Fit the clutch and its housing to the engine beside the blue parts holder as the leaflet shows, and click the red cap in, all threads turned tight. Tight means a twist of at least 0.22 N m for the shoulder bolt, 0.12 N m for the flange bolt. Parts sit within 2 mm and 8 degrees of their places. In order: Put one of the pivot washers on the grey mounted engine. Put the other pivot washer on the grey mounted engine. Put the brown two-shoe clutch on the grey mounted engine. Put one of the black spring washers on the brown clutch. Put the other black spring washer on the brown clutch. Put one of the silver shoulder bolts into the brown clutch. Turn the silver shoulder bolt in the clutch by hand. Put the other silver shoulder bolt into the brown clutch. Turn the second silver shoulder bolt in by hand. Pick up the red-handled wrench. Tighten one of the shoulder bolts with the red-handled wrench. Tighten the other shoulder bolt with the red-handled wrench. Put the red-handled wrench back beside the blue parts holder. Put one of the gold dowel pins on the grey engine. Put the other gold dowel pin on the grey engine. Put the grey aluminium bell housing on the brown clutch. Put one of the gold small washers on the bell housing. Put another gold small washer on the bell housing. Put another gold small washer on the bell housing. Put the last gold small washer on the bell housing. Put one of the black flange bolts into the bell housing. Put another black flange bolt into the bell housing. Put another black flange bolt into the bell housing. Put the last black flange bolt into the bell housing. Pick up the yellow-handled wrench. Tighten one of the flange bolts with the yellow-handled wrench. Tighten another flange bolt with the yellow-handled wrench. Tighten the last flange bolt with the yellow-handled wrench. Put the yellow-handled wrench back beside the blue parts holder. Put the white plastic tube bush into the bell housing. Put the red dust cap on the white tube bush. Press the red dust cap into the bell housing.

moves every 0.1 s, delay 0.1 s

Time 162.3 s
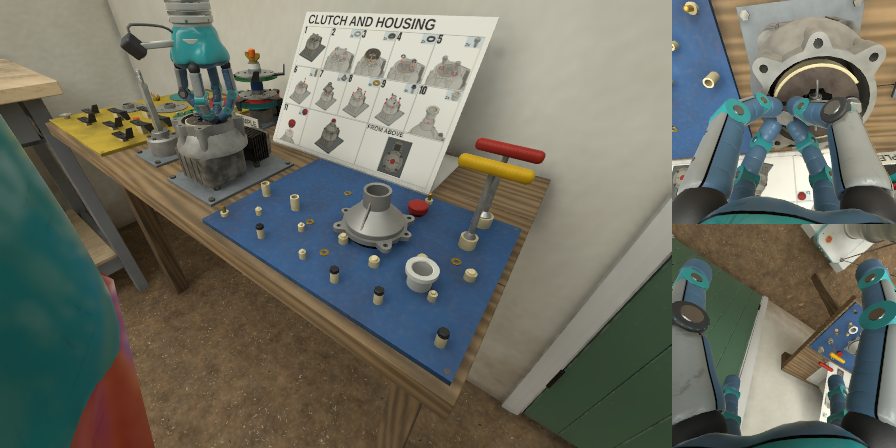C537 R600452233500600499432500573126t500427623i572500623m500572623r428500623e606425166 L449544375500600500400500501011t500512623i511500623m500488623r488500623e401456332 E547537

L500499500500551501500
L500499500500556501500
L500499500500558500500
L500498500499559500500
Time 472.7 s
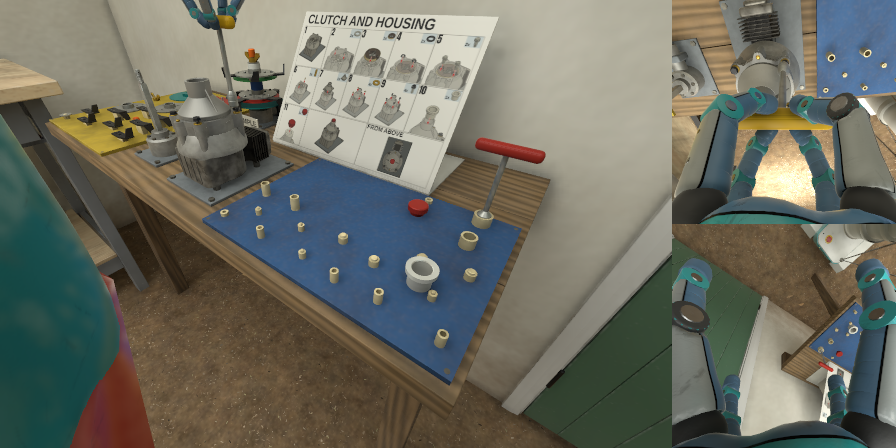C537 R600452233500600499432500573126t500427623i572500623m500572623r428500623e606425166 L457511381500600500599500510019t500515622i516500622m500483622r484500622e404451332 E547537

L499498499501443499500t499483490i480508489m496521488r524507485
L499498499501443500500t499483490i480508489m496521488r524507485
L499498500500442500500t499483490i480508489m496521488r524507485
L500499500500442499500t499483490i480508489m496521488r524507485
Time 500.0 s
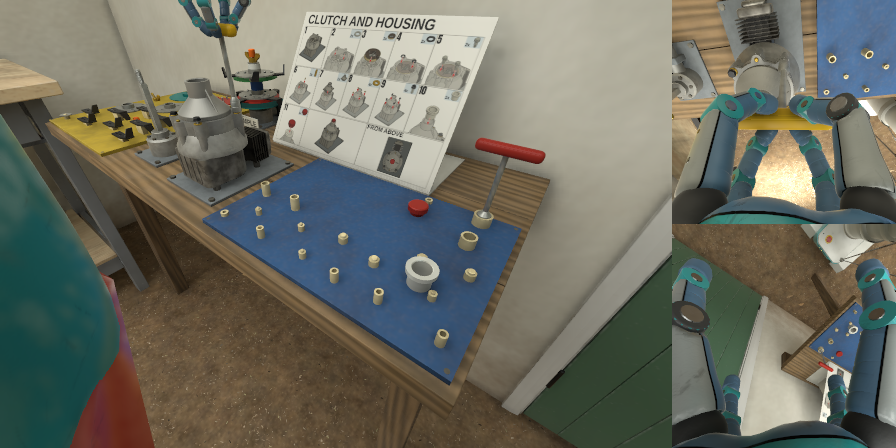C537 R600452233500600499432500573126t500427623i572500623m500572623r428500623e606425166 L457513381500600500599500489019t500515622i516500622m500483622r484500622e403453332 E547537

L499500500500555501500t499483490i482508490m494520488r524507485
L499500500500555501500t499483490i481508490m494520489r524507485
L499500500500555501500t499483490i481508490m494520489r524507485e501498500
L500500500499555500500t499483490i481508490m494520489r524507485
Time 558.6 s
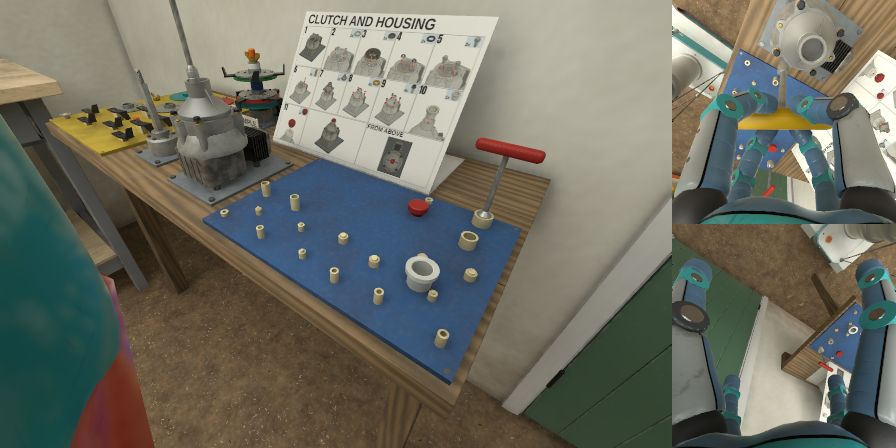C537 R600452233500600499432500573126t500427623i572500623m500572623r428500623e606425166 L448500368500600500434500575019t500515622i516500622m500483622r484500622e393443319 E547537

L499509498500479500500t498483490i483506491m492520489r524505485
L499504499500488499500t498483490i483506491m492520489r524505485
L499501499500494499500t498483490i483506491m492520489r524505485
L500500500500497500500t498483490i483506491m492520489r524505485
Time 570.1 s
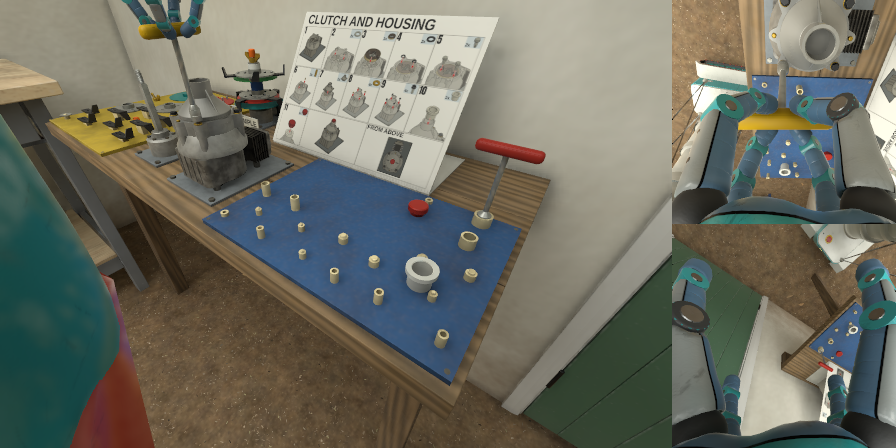C537 R600452233500600499432500573126t500427623i572500623m500572623r428500623e606425166 L446513366500600500494500600019t500515622i516500622m500483622r484500622e393443318 E547537

L499499499500556500500t498483490i482506490m492520489r524505485
L499499500500556500500t498483490i482506490m492520489r524505485
L499500500499555501500t498483490i482506490m492520489r524505485
L500500499499555501500t498483490i482506490m492520489r524505485
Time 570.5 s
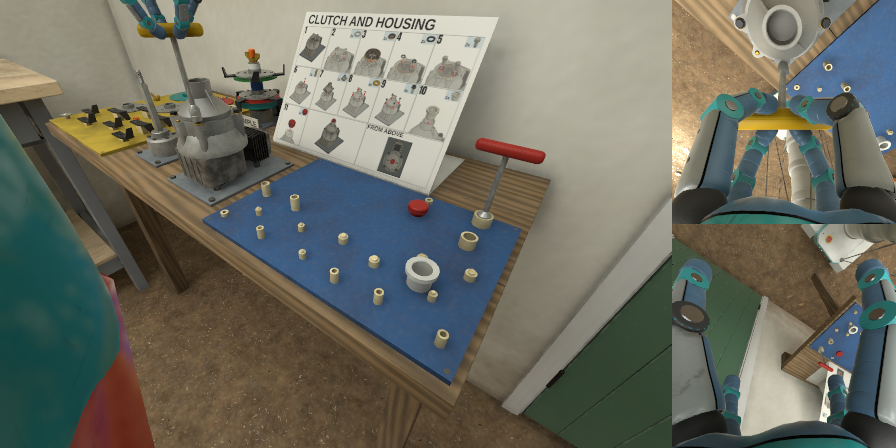C537 R600452233500600499432500573126t500427623i572500623m500572623r428500623e606425166 L446513366500600500569500573019t500515622i516500622m500483622r484500622e393443318 E547537

L500499499500556500500t498483490i482506490m492520489r524505485
L499499500500556500500t498483490i482506490m492520489r524505485
L499500500499555501500t498483490i482506490m492520489r524505485
L499500500499555501500t498483490i482506490m492520489r524505485
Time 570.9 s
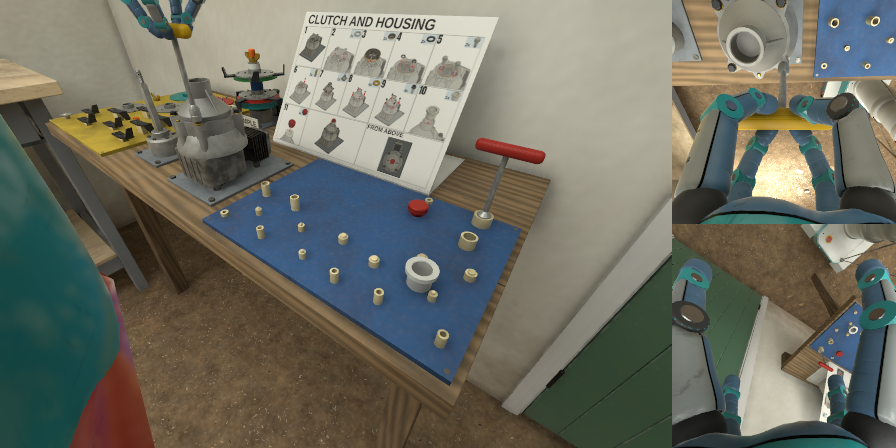C537 R600452233500600499432500573126t500427623i572500623m500572623r428500623e606425166 L446513366500600500600500499019t500515622i516500622m500483622r484500622e393443318 E547537

L500499500500556500500t498483490i482506490m492520489r524505485
L499500500500556500500t498483490i482506490m492520489r524505485e498504500
L499500499499555501500t498483490i482506489m492520488r524505485
L500500499499555501500t498483490i482506489m492520488r524505485
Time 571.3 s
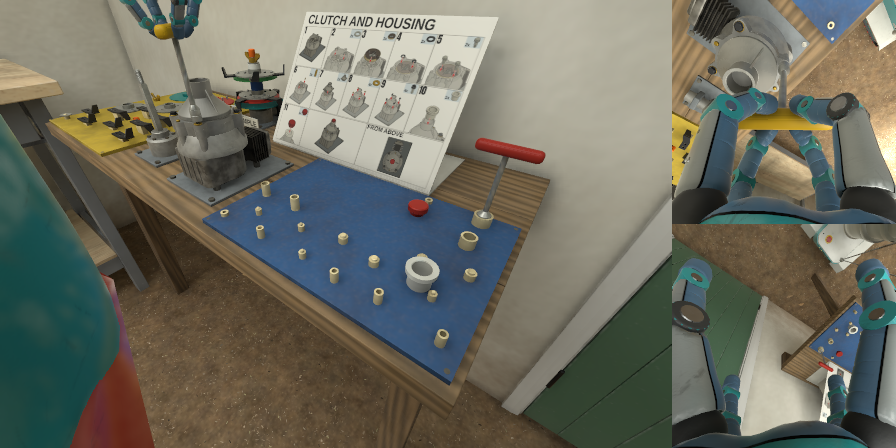C537 R600452233500600499432500573126t500427623i572500623m500572623r428500623e606425166 L446513366500600500568500426019t500515622i516500622m500483622r484500622e392444318 E547537

L500500500500555501500t498483490i482506490m492520489r524505485
L500499500500555500500t498483490i482506490m492520489r524505485
L500500500499553500500t498483490i482506490m492520489r524505485
L500500500500543500500t498483490i482506490m492520489r524505485
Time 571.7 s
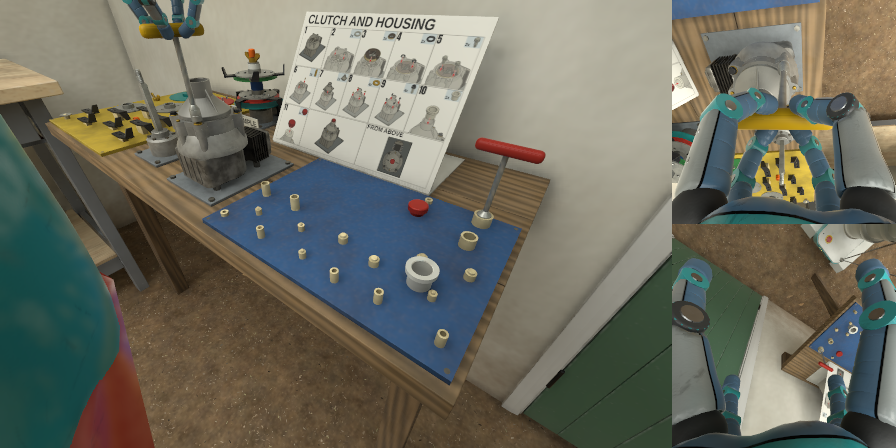C537 R600452233500600499432500573126t500427623i572500623m500572623r428500623e606425166 L446513366500600500493500400019t500515622i516500622m500483622r484500622e392444318 E547537

L500500500500531500500t498483490i482506490m492520489r524505485
L500500500500514500500t498483490i482506490m492520489r524505485
L500499500500500500500t498483490i482506490m492520489r524505485
L500497500500495500500t498483490i482506490m492520489r524505485
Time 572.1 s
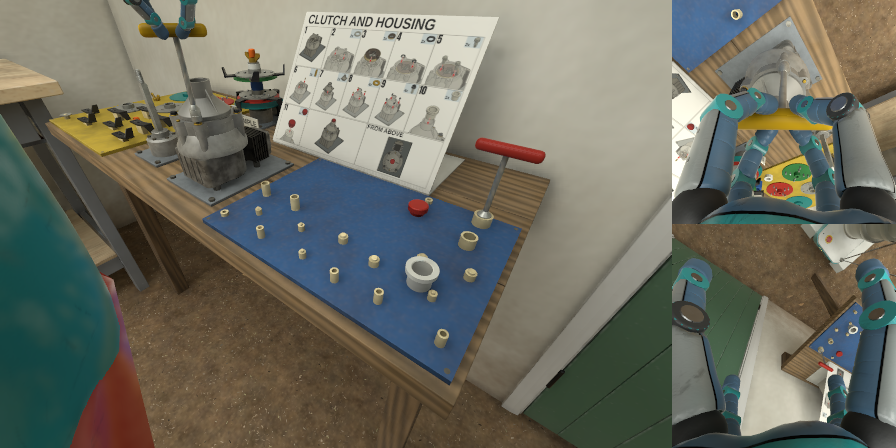C537 R600452233500600499432500573126t500427623i572500623m500572623r428500623e606425166 L446513366500600500459500409019t500515622i516500622m500483622r484500622e392444318 E547537

L500494500500492500500t498483490i482506490m492520489r524505485
L499494500501479500500t498483490i482506490m492520489r524505485
L499496499501464500500t498483490i482506490m492520489r524505485
L499497499500452499500t498483490i482506490m492520489r524505485
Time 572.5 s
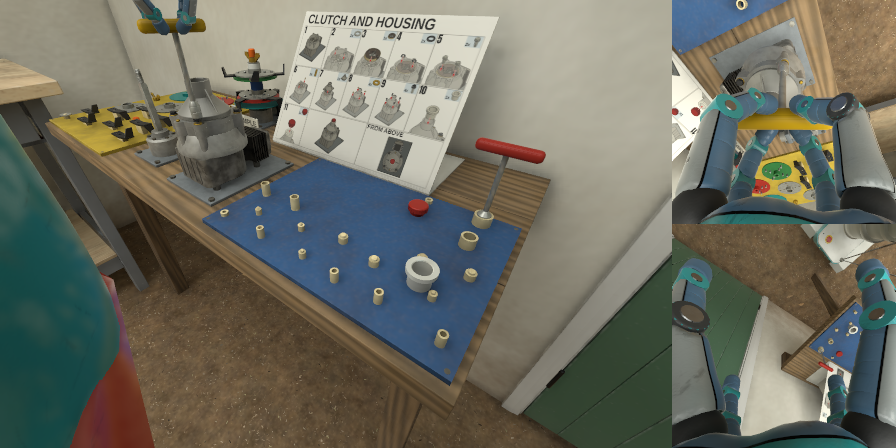C537 R600452233500600499432500573126t500427623i572500623m500572623r428500623e606425166 L446511366500600500481500402019t500515622i516500622m500483622r484500622e392444318 E547537

L500498500500446499500t498483490i482506490m492520489r524505485
L499498500501443500500t498483490i482506490m492520489r524505485
L500498499501443500500t498483490i482506490m492520489r524505485e499502500
L499498499501443499500t498483490i482506490m492520489r524505485
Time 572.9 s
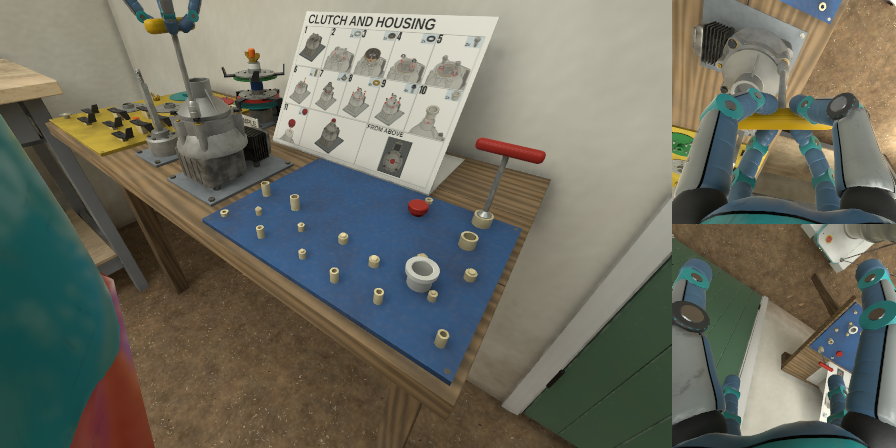C537 R600452233500600499432500573126t500427623i572500623m500572623r428500623e606425166 L446511366499600500557500418019t500515622i516500622m500483622r484500622e393443318 E547537

L500499500501443499500t498483490i482506490m492520489r524505485
L499499500500442499500t498483490i482506490m492520489r524505485
L500498499500442499500t498483490i482506490m492520489r524505485
L499498499501442499500t498483490i482506490m492520489r524505485
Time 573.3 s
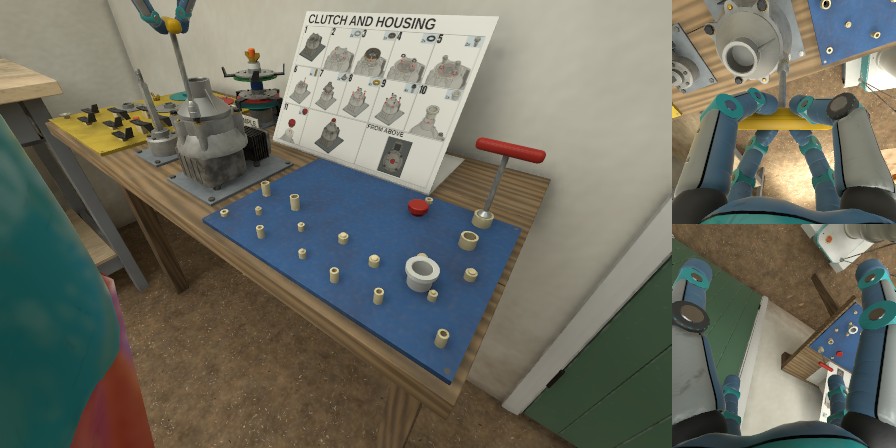C537 R600452233500600499432500573126t500427623i572500623m500572623r428500623e606425166 L446511366500600499599500489019t500515622i516500622m500483622r484500622e392443318 E547537

L499498499501443500500t498483490i482506490m492520489r524505485
L499498499501443500500t498483490i482506490m492520489r524505485
L500499500500443499500t498483490i482506490m492520489r524505485
L500499500500442499500t498483490i482506490m492520489r524505485e499502501
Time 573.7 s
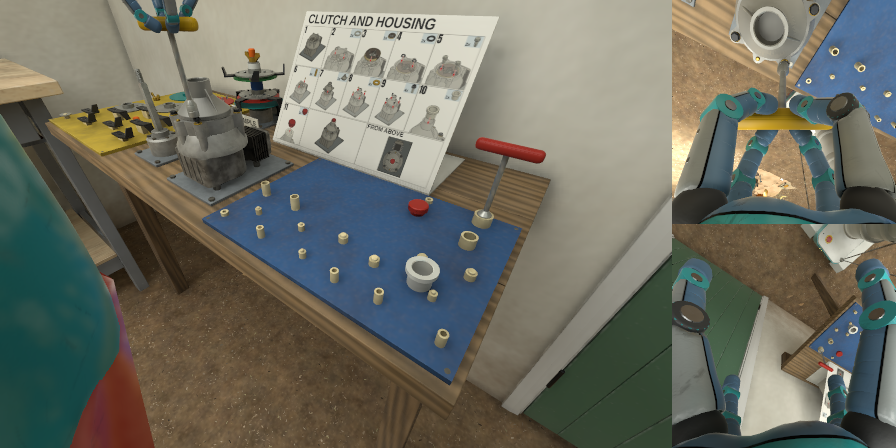C537 R600452233500600499432500573126t500427623i572500623m500572623r428500623e606425166 L445511366500600500574500567019t500515622i516500622m500483622r484500622e393442317 E547537

L500498500501442500500t498483490i482506490m492520489r524505485
L500498499501443500500t498483490i482506490m492520489r524505485
L499499499501443499500t498483490i482506490m492520489r524505485
L499498499501442499500t498483490i482506490m492520489r524505485
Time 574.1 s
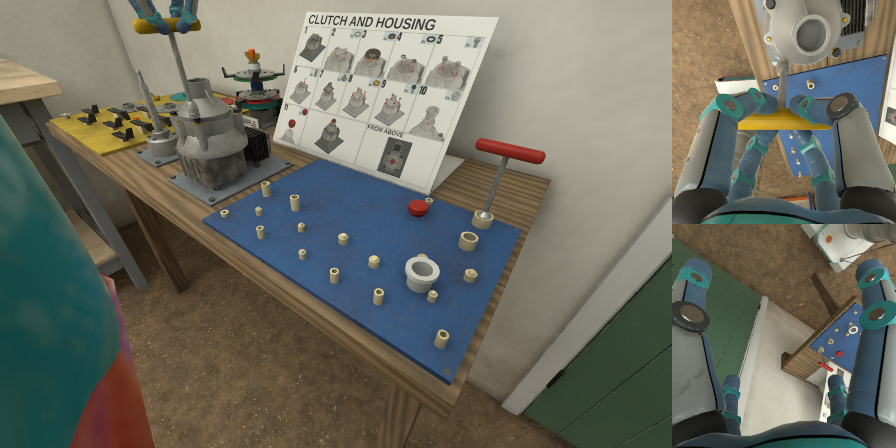C537 R600452233500600499432501573126t500427623i572500623m500572623r428500623e606425166 L446511366500600500499500600019t500515622i516500622m500483622r484500622e393443318 E547537

L499499499500442499500t498483490i482506490m492520489r524505485
L500499500500443499500t498483490i482506490m492520489r524505485
L500498500500443500500t498483490i482506490m492520489r524505485
L500498499500443500500t498483490i482506490m492520489r524505485e500502501
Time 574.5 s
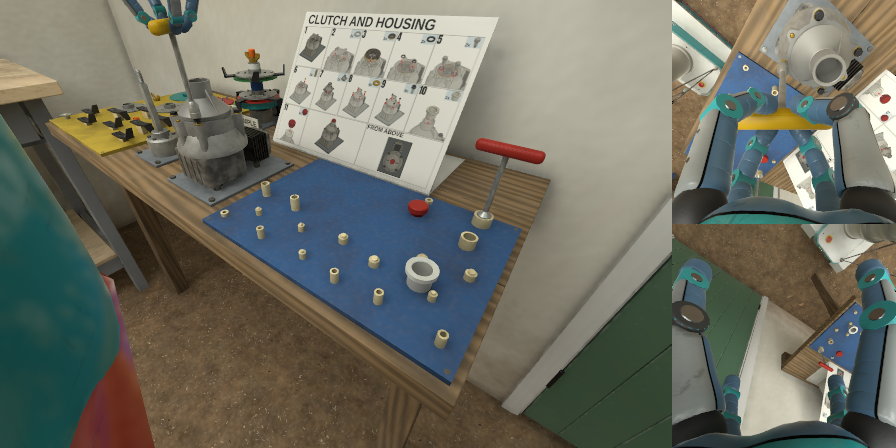C537 R600452233500600499432501573126t500427623i572500623m500572623r428500623e606425166 L446511366500600500424500565019t500515622i516500622m500483622r484500622e393442317 E547537

L499499499501445500500t498483490i482506490m492520489r524505485
L499499500501454499500t498483490i482506490m492520489r524505485
L499498500500466499500t498483490i482506490m492520489r524505485
L500498499500482500500t498483490i482506490m492520489r524505485
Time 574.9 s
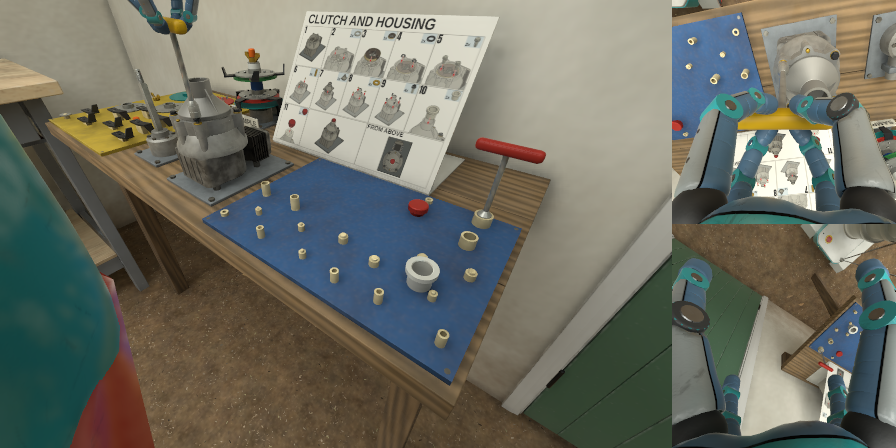C537 R600452233500600499432500573126t500427623i572500623m500572623r428500623e606425166 L445511366500600500400500498019t500515622i516500622m500483622r484500622e393442317 E547537

Lt498483490i482506490m492520489r524505485
L500499500500499500500t498483490i482506491m492520489r524505485
Lt498483490i482506491m492520489r524505485
Lt498483490i482506490m492520489r524505485
Lt498483490i482506490m492520489r524505485
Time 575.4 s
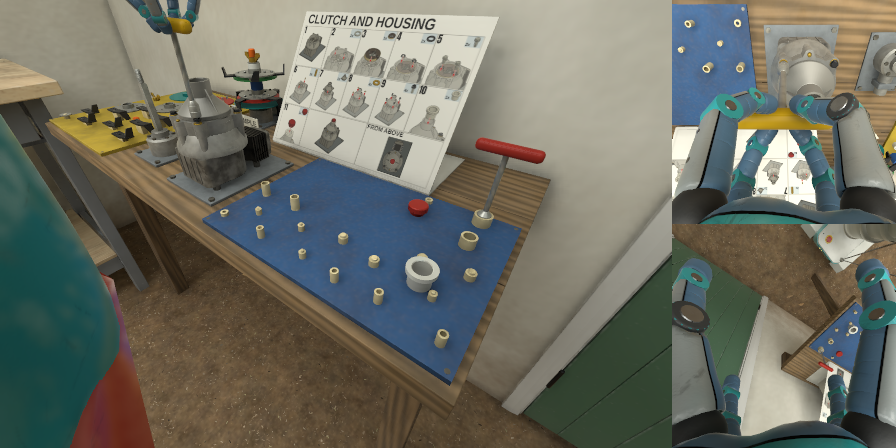C537 R600452233500600499432500573126t500427623i572500623m500572623r428500623e606425166 L445511366500600500401500487019t500515622i516500622m500483622r484500622e393442317 E547537

L499499500t498483490i482506490m492520489r524505485
L499500500t498483490i482506490m492520489r524505485
L499502499t498483490i482506490m492520489r524505485
L499503499t498483490i482506490m492520489r524505485
L499503499t498483490i482506490m492520489r524505485
Lt498483490i482506490m492520489r524505485
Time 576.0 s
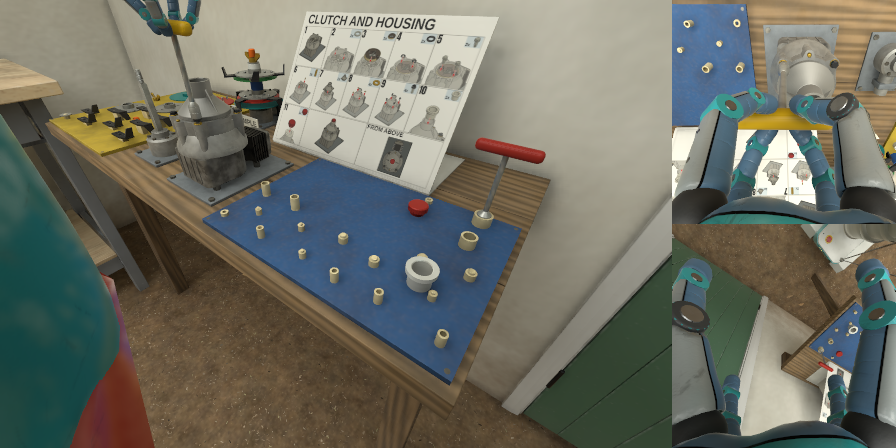C537 R600452233500600499432500573126t500427623i572500623m500572623r428500623e606425166 L445512366500600500401500487019t500515622i516500622m500483622r484500622e393442317 E547537

L499504500t498483490i482506490m492520489r524505485
Lt498483490i482506490m492520489r524505485
Lt498483490i482506490m492520489r524505485
L500503499t498483490i483506490m492520489r524505485
L500499499t498483490i483506490m492520489r524505485
L499496499t498483490i483506490m492520489r524505485
L499496500t498483490i482506490m492520489r524505485
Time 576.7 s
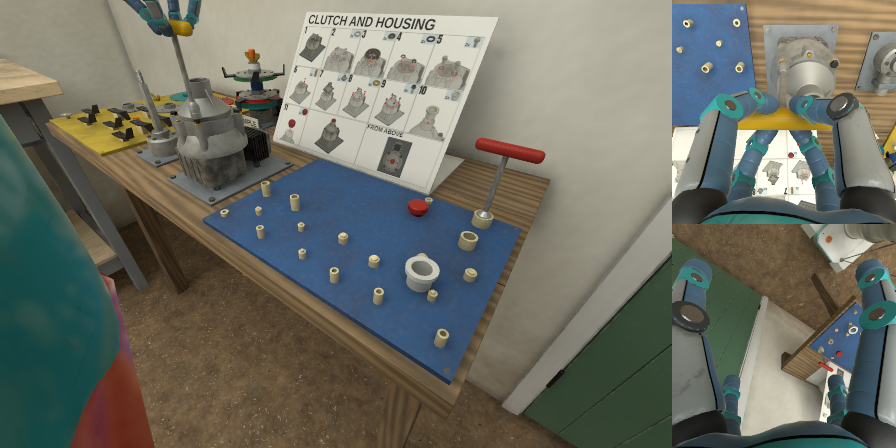C537 R600452233500600499432500573126t500427623i572500623m500572623r428500623e606425166 L445512366500600500401500487019t500515622i516500622m500483622r484500622e393442318 E547537

Lt498483490i482506490m492520489r524505485
L500497499t498483490i482506491m492520489r524505485
Lt498483490i482506491m492520489r524505485
Lt498483490i482506490m492520489r524505485
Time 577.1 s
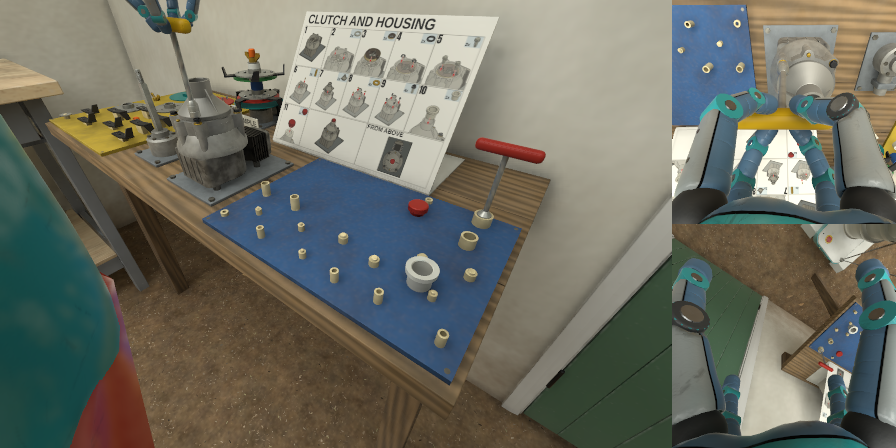C537 R600452233500600499432500573126t500427623i572500623m500572623r428500623e606425166 L445511366500600500401500487019t500515622i516500622m500483622r484500622e393442317 E547537

L500499499t498483490i482506490m492520489r524505485
Lt498483490i482506490m492520489r524505485
L500501500t498483490i482506490m492520489r524505485
L500502500t498483490i482506490m492520489r524505485
L499503499t498483490i482506490m492520489r524505485
L499503499t498483490i482506490m492520489r524505485
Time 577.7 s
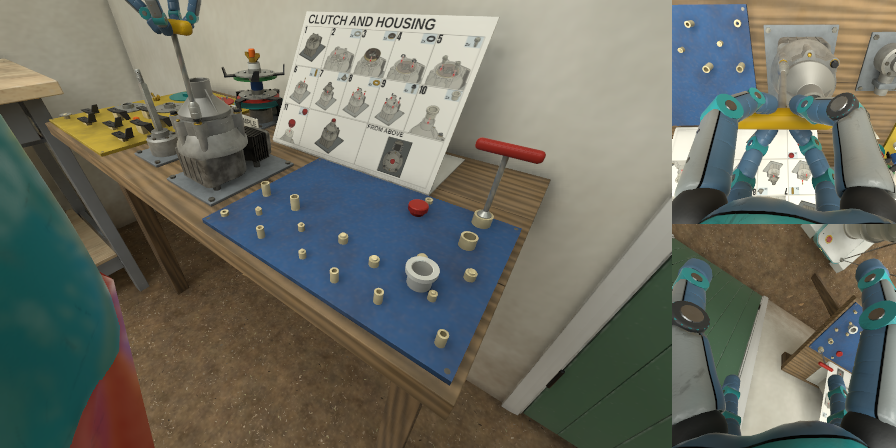C537 R600452233500600499432500573126t500427623i572500623m500572623r428500623e606425166 L446512366500600500401500487019t500515622i516500622m500483622r484500622e393442318 E547537

Lt498483490i482506490m492520489r524505485
Lt498483490i482506490m492520489r524505485
Lt498483490i482506490m492520489r524505485
Lt498483490i482506490m492520489r524505485
L500499500500502500500t498483490i482506490m492520489r524505485
L500499500500511500500t498483490i482506490m492520489r524505485
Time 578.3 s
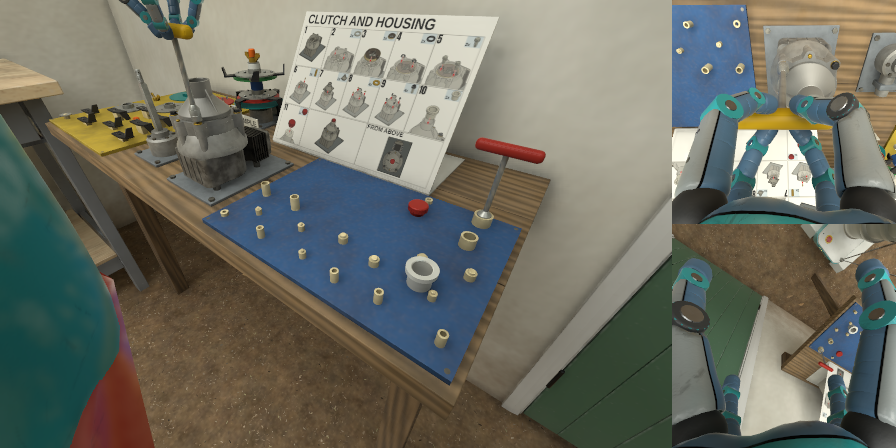C537 R600452233500600499432500573126t500427623i572500623m500572623r428500623e606425166 L445513366500600500401500487019t500515622i516500622m500483622r484500622e393442318 E547537

L500499500500523500500t498483490i482506490m492520489r524505485
L500499499500537500500t498483490i482506490m492520489r524505485
L500499499500548500500t498483490i482506490m492520489r524505485
L500499499500553500500t498483490i482506490m492520489r524505485
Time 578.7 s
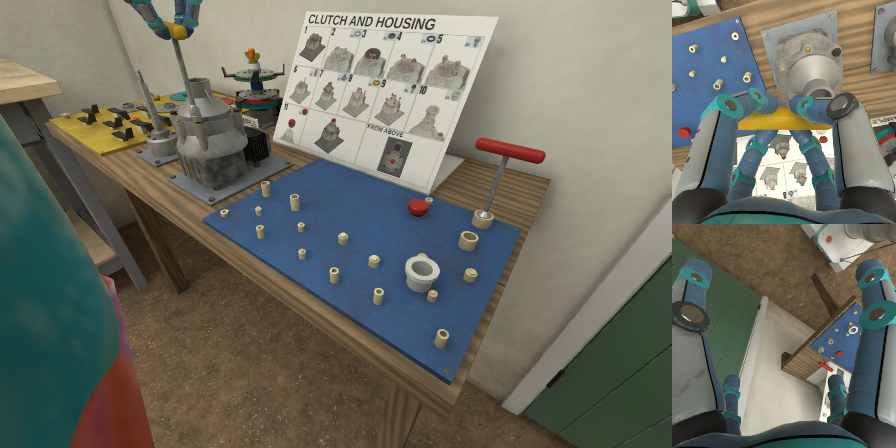C537 R600452233500600499432500573126t500427623i572500623m500572623r428500623e606425166 L446513366500600500402500520019t500515622i516500622m500483622r484500622e393442318 E547537

L500499499499555501500t498483490i482506490m492520489r524505485
L500499500499555501500t498483490i482506490m492520489r524505485
L500499500500555500500t498483490i482506490m492520489r524505485e498504501
L500499499500556500500t498483490i482506490m492520489r524505485
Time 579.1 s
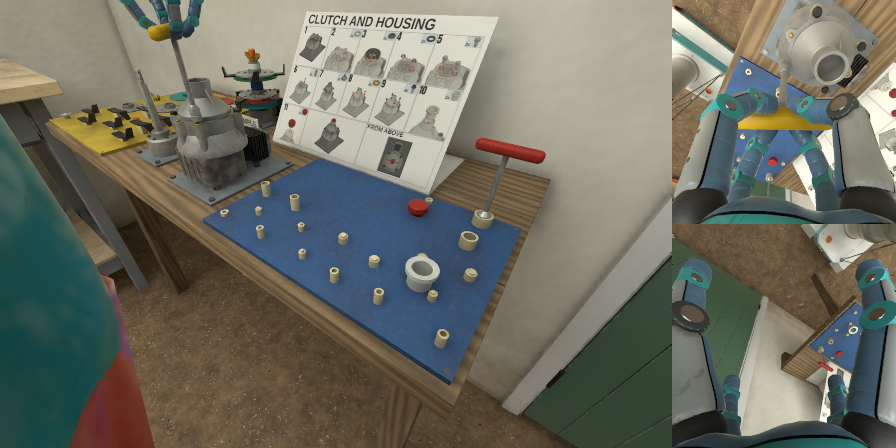C537 R600452233500600499432500573126t500427623i572500623m500572623r428500623e606425166 L446513366500600500446500584019t500515622i516500622m500483622r484500622e393442318 E547537

L500499499500556501500t498483490i482506490m492520489r524505485
L499499499499555501500t498483490i482506490m492520489r524505485
L499499500499555501500t498483490i482506490m492520489r524505485
L499499500499555500500t498483490i482506490m492520489r524505485
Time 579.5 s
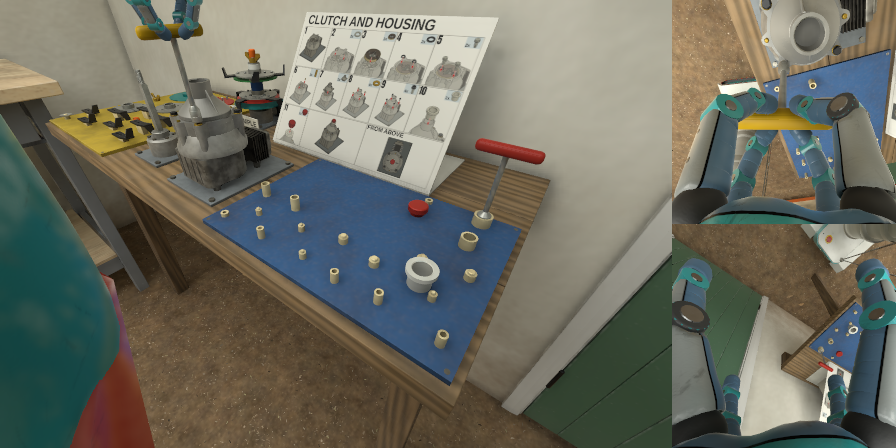C537 R600452233500600499432500573126t500427623i572500623m500572623r428500623e606425166 L446513366500600500524500597019t500515622i516500622m500483622r484500622e393443318 E547537

L499499499499556500500t498483490i482506490m492520489r524505485
L499499499500556500500t498483490i482506490m492520489r524505485
L500499499500555501500t498483490i482506490m492520489r524505485
L500499500500555501500t498483490i482506490m492520489r524505485
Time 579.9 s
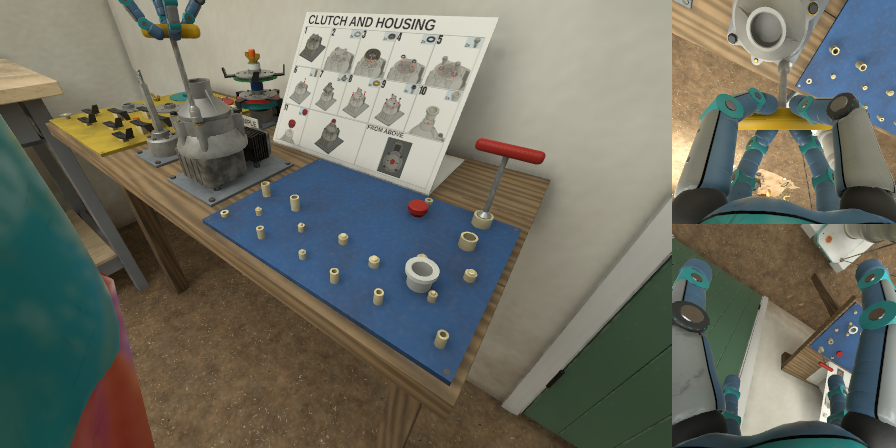C537 R600452233500600499432500573126t500427623i572500623m500572623r428500623e606425166 L446513366500600500588500548019t500515622i516500622m500483622r484500622e393443318 E547537

L500499500499556501500t498483490i482506490m492520489r524505485
L499499500499556500500t498483490i482506490m492520489r524505485
L499499499499555500500t498483490i482506490m492520489r524505485
L499499499500555501500t498483490i482506490m492520489r524505485e498504500
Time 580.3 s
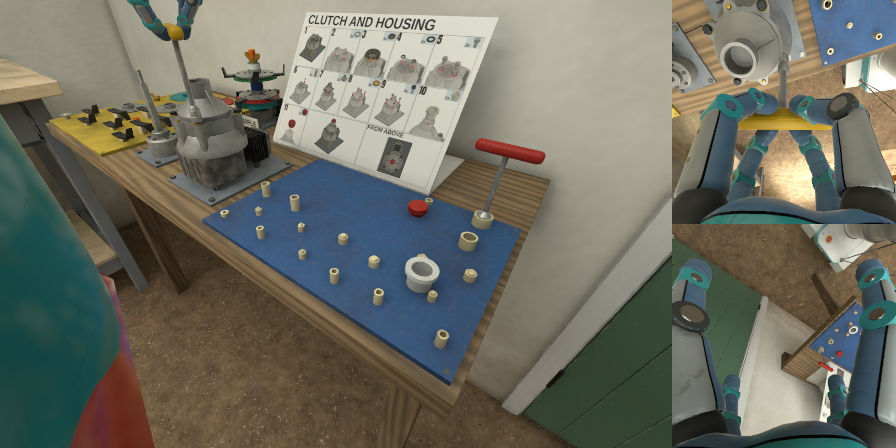C537 R600452233500600499432500573126t500427623i572500623m500572623r428500623e606425166 L446513366500600500595500469019t500515622i516500622m500483622r484500622e393443318 E547537

L499499500500555501500t498483490i482506490m492520489r524505485
L500499500499556500500t498483490i482506490m492520489r524505485
L500499500499555501500t498483490i482506490m492520488r524505485
L500499500500555501500t498483490i482506490m492520489r524505485
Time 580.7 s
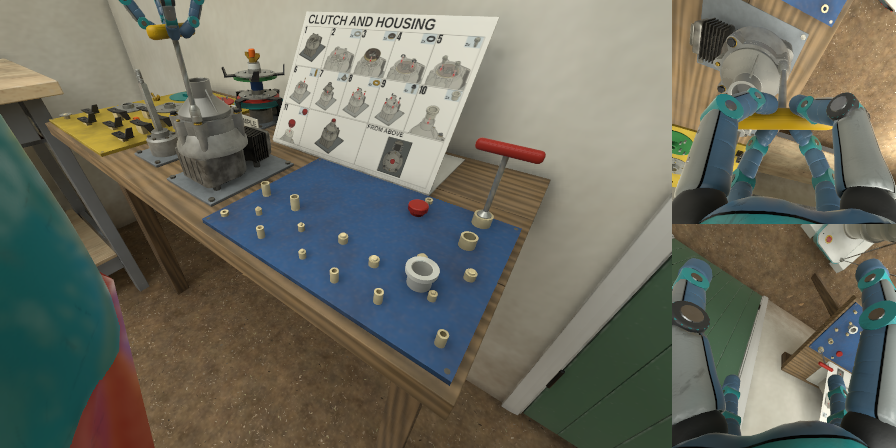C537 R600452233500600499432500573126t500427623i572500623m500572623r428500623e606425166 L446513366500600500542500409019t500515622i516500622m500483622r484500622e392444318 E547537

L500499499500553500500t498483490i482506490m492520489r524505485
L499499499499543500500t498483490i482506490m492520489r524505485
L499499500500530501500t498483490i482506490m492520488r524505485
Lt498483490i482506490m492520489r524505485
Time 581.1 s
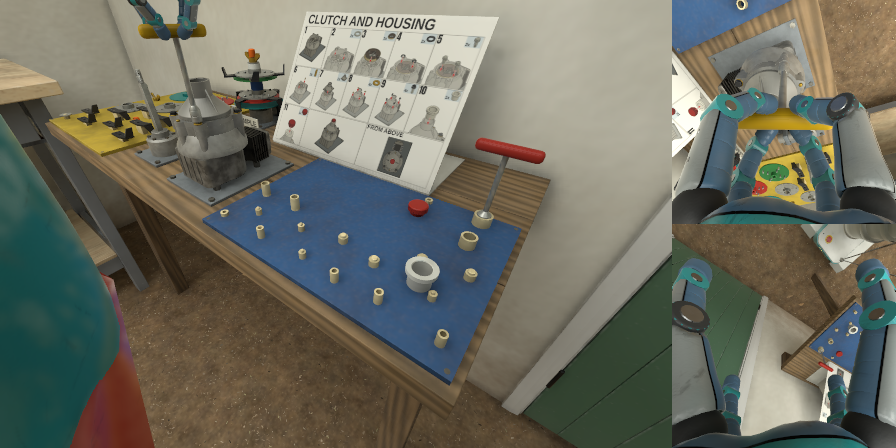C537 R600452233500600499432500573126t500427623i572500623m500572623r428500623e606425166 L446513366500600500470500405019t500515622i516500622m500483622r484500622e392444318 E547537

L500499500500500500500t498483490i482506490m492520489r524505485
L500497499500495500500t498483490i482506490m492520489r524505485
L500494499500492500500t498483490i482506490m492520488r524505485
L500494500500480499500t498483490i482506490m492520488r524505485
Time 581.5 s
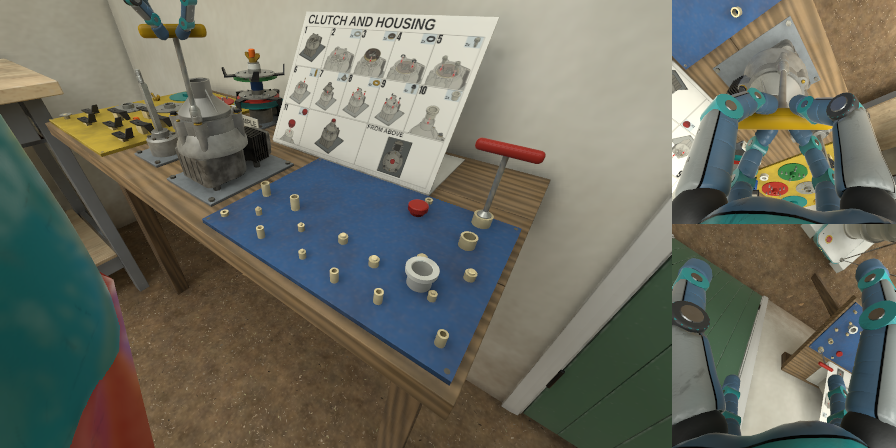C537 R600452233500600499432500573126t500427623i572500623m500572623r428500623e606425166 L446513366500600500462500408019t500515622i516500622m500483622r484500622e392444318 E547537

L499495500501464499500t498483490i482506490m492520489r524505485
L499497500501452500500t498483490i482506490m492520489r524505485
L499498499500446500500t498483490i482506490m492520489r524505485
L500499499500443499500t498483490i482506490m492520489r524505485
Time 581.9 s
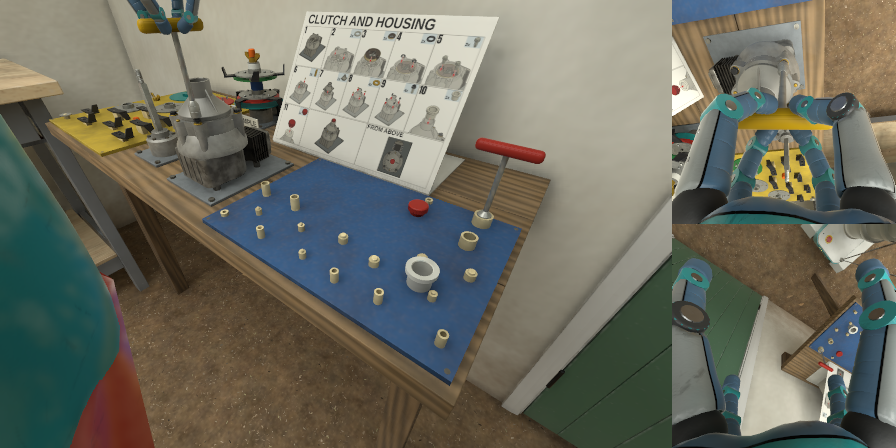C537 R600452233500600499432500573126t500427623i572500623m500572623r428500623e606425166 L446511366500600500508500400019t500515622i516500622m500483622r484500622e392443318 E547537

L500498500501443499500t498483490i482506490m492520489r524505485e499502500
L499498500501443499500t498483490i482506490m492520489r524505485
L499498499501443499500t498483490i482506490m492520489r524505485
L499499499500442500500t498483490i482506490m492520489r524505485
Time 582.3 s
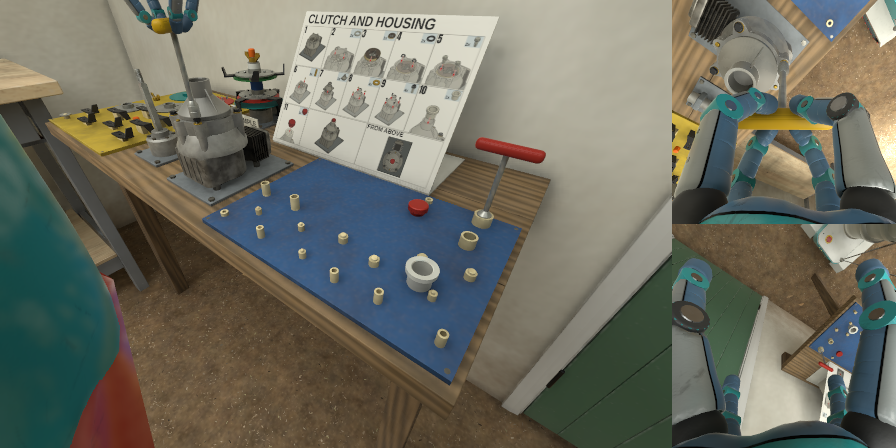C537 R600452233500600499432500573126t500427623i572500623m500572623r428500623e606425166 L446511366500600500580500440019t500515622i516500622m500483622r484500622e392444318 E547537

L500499499500442500500t498483490i482506490m492520489r524505485
L500498500501443499500t498483490i482506490m492520489r524505485
L499498500501443499500t498483490i482506490m492520489r524505485
L500498500501442499500t498483490i482506490m492520489r524505485
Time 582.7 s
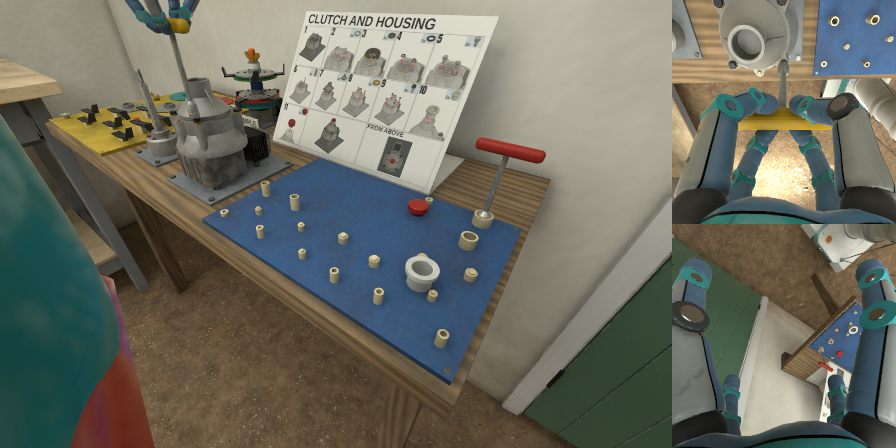C537 R600452233500600499432500573126t500427623i572500623m500572623r428500623e606425166 L446511366500600500598500520019t500515622i516500622m500483622r484500622e393443318 E547537

L500499500501442500500t498483490i482506490m492520489r524505485
L500499500500443500500t498483490i482506490m492520489r524505485e499502501
L499499499500443499500t498483490i482506490m492520489r524505485
L499498499501442499500t498483490i482506490m492520489r524505485
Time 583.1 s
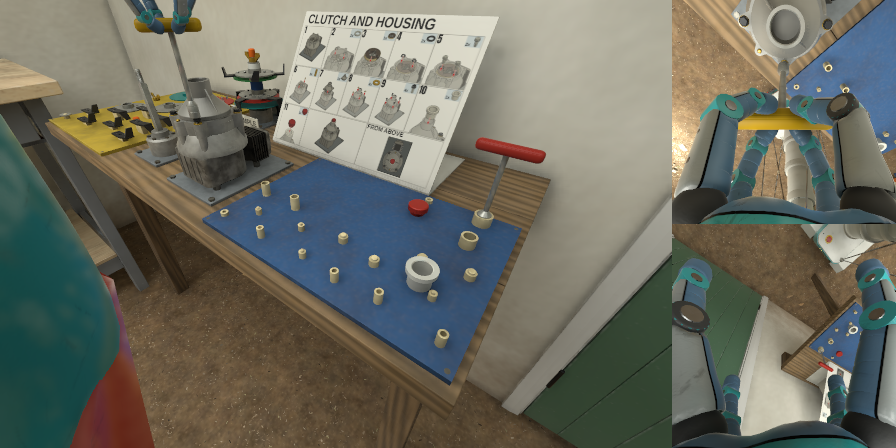C537 R600452233500600499432500573126t500427623i572500623m500572623r428500623e606425166 L446511366500600500549500587019t500515622i516500622m500483622r484500622e393443318 E547537

L499498499501442500500t498483490i482506490m492520489r524505485
L500498500501443500500t498483490i482506490m492520489r524505485
L500499500500443499500t498483490i482506490m492520489r524505485
L500499500500442499500t498483490i482506490m492520489r524505485
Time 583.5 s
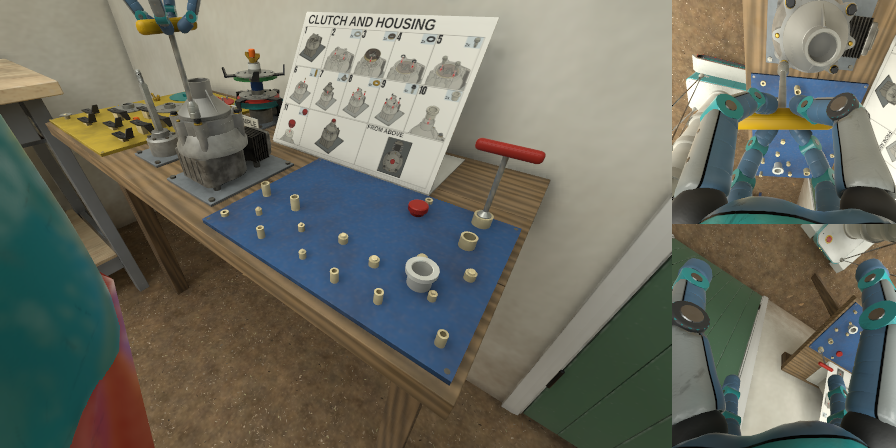C537 R600452233500600499432500573126t500427623i572500623m500572623r428500623e606425166 L446511366500600500467500595019t500515622i516500622m500483622r484500622e393442318 E547537

L499498499501442500500t498483490i482506490m492520489r524505485e499502500
L499498499501443500500t498483490i482506490m492520489r524505485
L500498500501445499500t498483490i482506490m492520489r524505485
L500499500500454499500t498483490i482506490m492520489r524505485
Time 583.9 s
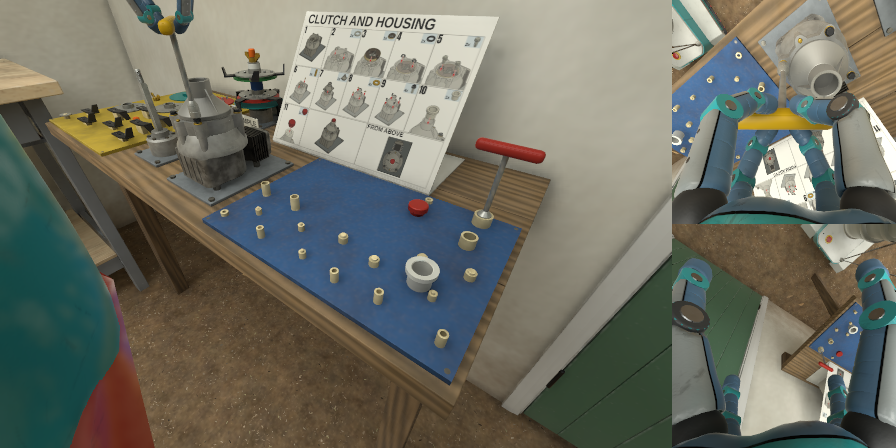C537 R600452233500600499432500573126t500427623i572500623m500572623r428500623e606425166 L445511366500600500407500538019t500515622i516500622m500483622r484500622e393442317 E547537

L500499499500467499500t498483490i482506490m492520489r524505485
L499498499500482500500t498483490i482506490m492520489r524505485
Lt498483490i482506490m492520489r524505485
Lt498483490i482506490m492520489r524505485
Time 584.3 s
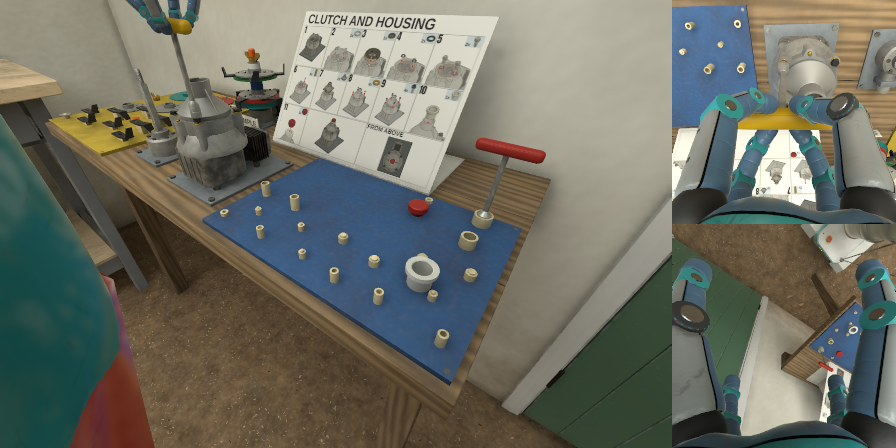C537 R600452233500600499432500573126t500427623i572500623m500572623r428500623e606425166 L445511366500600500401500488019t500515622i516500622m500483622r484500622e393442317 E547537

L500499500t498483490i482506490m492520489r524505485
Lt498483490i482506490m492520489r524505485
Lt498483490i482506490m492520489r524505485
L499500499t498483490i482506490m492520489r524505485
